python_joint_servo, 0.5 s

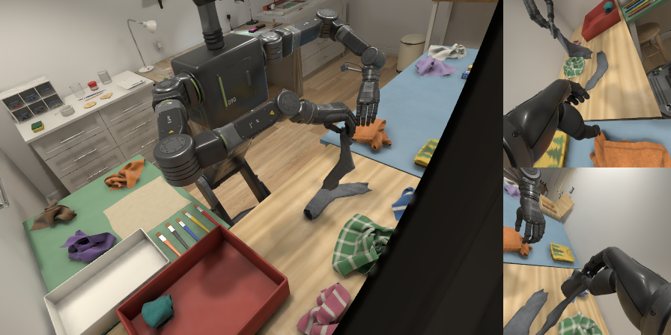R joints 89 32 -88 115 51 -40 45, 442 76 1101, 22 34 -92, 51 76 40, 0, tips 17 45 122, 21 60 125, 4 57 124, -13 54 122, -28 56 109. L joints 82 90 -97 110 122 -50 -63, 347 350 967, 3 -7 -100, -40 91 -7, 60, tips 15 -9 124, 21 -84 125, 4 -84 125, -13 -85 122, -28 -87 109. Torso joints 359. Base. Camera 843 -561 1619, -63 44 -64, 68 72 -17
right.servo_j([1.546, 0.550, -1.542, 2.001, 0.895, -0.692, 0.777])
right.gripper.move(0.000)
right.move_thumb(0.017, 0.045, 0.122)
right.move_index(0.021, 0.060, 0.125)
right.move_middle(0.004, 0.057, 0.124)
right.move_ring(-0.013, 0.054, 0.122)
right.move_little(-0.028, 0.056, 0.109)
left.servo_j([1.425, 1.563, -1.694, 1.924, 2.121, -0.873, -1.095])
left.gripper.move(0.060)
left.move_thumb(0.015, -0.009, 0.124)
left.move_index(0.021, -0.084, 0.125)
left.move_middle(0.004, -0.084, 0.125)
left.move_ring(-0.013, -0.085, 0.122)
left.move_little(-0.028, -0.087, 0.109)
torso.move(0.359)
base.move(0.000, 0.000, 0.000)

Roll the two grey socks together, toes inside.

right.servo_j([1.549, 0.275, -1.561, 1.717, 0.944, -0.615, 0.694])
right.move_thumb(0.017, 0.052, 0.119)
right.move_index(0.020, 0.052, 0.123)
right.move_middle(0.004, 0.055, 0.123)
left.servo_j([1.421, 1.561, -1.695, 1.923, 2.120, -0.868, -1.096])
torso.move(0.361)
